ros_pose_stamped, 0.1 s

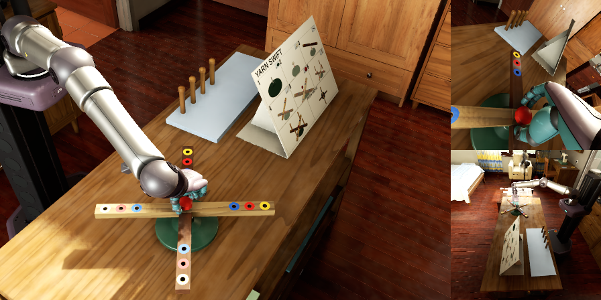R 635 -256 105, 0 0 -100, 14 99 0, 43, tips 15 18 125, 24 76 126, 6 76 126, -10 41 66, -21 39 60. Camera 929 -912 979, -20 69 -69, 96 29 2
pose: {position: {x: 0.6352, y: -0.2559, z: 0.1051}, orientation: {x: -0.071, y: -0.997, z: -0.001, w: 0.000}}
gripper: {position: 0.0435}
thumb: {thumb_x: 0.0152, thumb_y: 0.0178, thumb_z: 0.1246}
index: {index_x: 0.0240, index_y: 0.0762, index_z: 0.1257}
middle: {middle_x: 0.0065, middle_y: 0.0764, middle_z: 0.1258}
ring: {ring_x: -0.0098, ring_y: 0.0406, ring_z: 0.0657}
little: {little_x: -0.0214, little_y: 0.0387, little_z: 0.0597}

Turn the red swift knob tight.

pose: {position: {x: 0.6358, y: -0.2557, z: 0.1050}, orientation: {x: -0.071, y: -0.997, z: -0.001, w: 0.000}}
gripper: {position: 0.0364}
thumb: {thumb_x: 0.0152, thumb_y: 0.0228, thumb_z: 0.1246}
index: {index_x: 0.0240, index_y: 0.0702, index_z: 0.1257}
middle: {middle_x: 0.0065, middle_y: 0.0704, middle_z: 0.1258}
ring: {ring_x: -0.0099, ring_y: 0.0406, ring_z: 0.0653}
little: {little_x: -0.0210, little_y: 0.0392, little_z: 0.0594}
